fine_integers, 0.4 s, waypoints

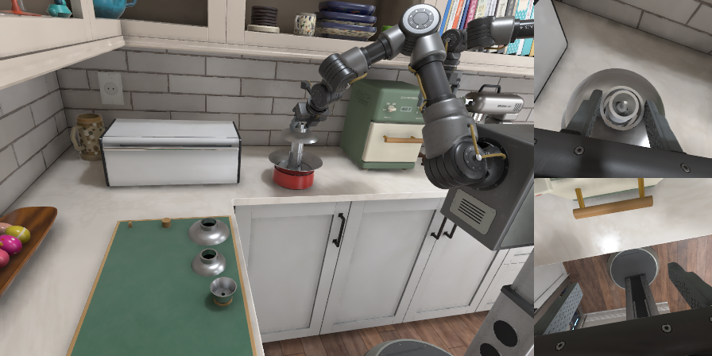R 457 4 338, 0 0 -100, 0 -100 0, 110. L 544 475 226, 70 5 -71, 7 -100 0, 53. Camera -456 883 532, 86 -26 -44, -25 -97 8
45696,405,33783,-31411,-11,-9,11000,54367,47497,22564,-28757,-1074,-11869,5269

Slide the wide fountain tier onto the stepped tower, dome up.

45702,440,33778,-31414,-11,-6,11000,54292,47510,19128,-28760,-1081,-11863,4273
